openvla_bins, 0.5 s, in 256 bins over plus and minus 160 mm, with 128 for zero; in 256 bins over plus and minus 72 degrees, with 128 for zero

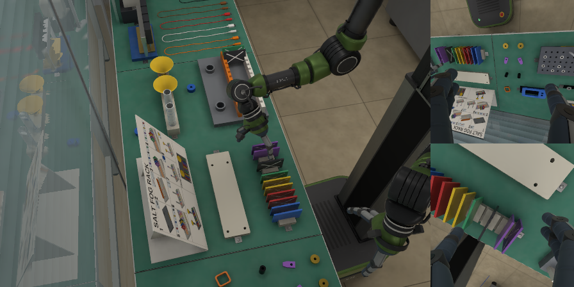R 141 10 1389, 6 64 77, -73 -50 47, 118, tips 0 -69 145, 12 67 147, -12 67 147. L 356 236 960, -18 36 92, 5 93 -35, 126, tips 0 75 145, 12 -74 147, -12 -74 147. Base. Camera 1299, 0 -56 -83

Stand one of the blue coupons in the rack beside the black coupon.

178 215 83 121 85 88 239 128 128 128 128 128 128 128 128 128 128 128 128 128 128 128 255 128 128 128 128 128 128 128 128 128 128 128 128
